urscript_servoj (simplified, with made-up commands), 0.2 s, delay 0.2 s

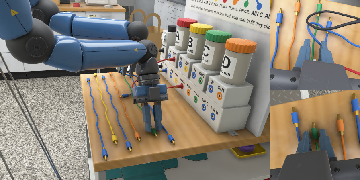R joints -19 16 69 -30 -95 109, 502 -190 18, 0 -53 -85, -100 0 0, 21. L joints -24 18 72 -30 -102 110, 506 148 53, 1 53 -85, 100 -1 0, 21. Torso joints 831. Base. Camera 286 -693 415, 26 85 -46, 96 -27 5
right: servoj([-0.3280, 0.2739, 1.1957, -0.5256, -1.6544, 1.9082])
right: rq_move(198)
left: servoj([-0.4134, 0.3110, 1.2537, -0.5248, -1.7744, 1.9217])
left: rq_move(198)
set_torso([0.831])
set_base([0.000, 0.000, 0.0000])

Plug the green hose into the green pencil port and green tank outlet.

right: servoj([-0.3270, 0.2735, 1.1933, -0.5242, -1.6498, 1.9099])
right: rq_move(255)
left: servoj([-0.4134, 0.3122, 1.2515, -0.5246, -1.7739, 1.9220])
